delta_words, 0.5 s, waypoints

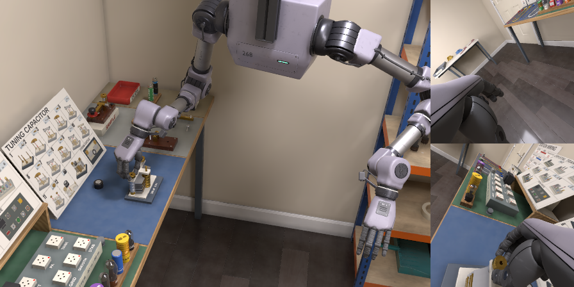R -247 1052 1363, 1 100 0, -62 0 -79, 19, tips 14 29 124, 22 64 125, 5 63 125, -11 40 60, -27 38 54. L 487 1031 1058, 0 100 0, 43 0 90, 96, tips 15 12 123, 26 -105 124, 5 -106 125, -16 -106 122, -40 -102 103. Base. Camera 1158, 2 56 83, 100 -4 0

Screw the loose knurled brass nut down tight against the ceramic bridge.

R left 1 near 1 cw 66 close 14t501503500i500498499m500499500r500501501l500500501 L right 0 tipaway 0 B500500500
